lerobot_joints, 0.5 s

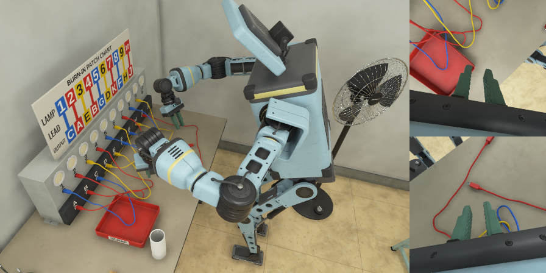R joints 100 4 -81 60 103 -96 -103, 487 25 102, -46 18 -87, 36 93 0, 22. L joints 122 83 -92 109 101 -83 -33, 440 430 206, 11 -21 -97, -85 -53 2, 22. Torso joints 424. Base. Camera 106 1056 1016, 18 -72 -67, -96 -28 5
{"right_j1.pos": 100.1, "right_j2.pos": 4.1, "right_j3.pos": -81.4, "right_j4.pos": 59.9, "right_j5.pos": 102.6, "right_j6.pos": -96.0, "right_j7.pos": -102.8, "right_grip.pos": 20, "left_j1.pos": 121.7, "left_j2.pos": 83.3, "left_j3.pos": -92.0, "left_j4.pos": 108.8, "left_j5.pos": 100.5, "left_j6.pos": -83.1, "left_j7.pos": -32.6, "left_grip.pos": 20, "t1.pos": 423.7, "forward.pos": 0.0, "left.pos": 0.0, "turn_left.pos": 0.0}

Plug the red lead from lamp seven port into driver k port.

{"right_j1.pos": 100.4, "right_j2.pos": -6.1, "right_j3.pos": -86.9, "right_j4.pos": 54.5, "right_j5.pos": 98.8, "right_j6.pos": -104.8, "right_j7.pos": -128.7, "right_grip.pos": 20, "left_j1.pos": 121.6, "left_j2.pos": 83.3, "left_j3.pos": -92.1, "left_j4.pos": 108.8, "left_j5.pos": 100.5, "left_j6.pos": -82.9, "left_j7.pos": -32.6, "left_grip.pos": 20, "t1.pos": 424.2, "forward.pos": 0.0, "left.pos": 0.0, "turn_left.pos": 0.0}
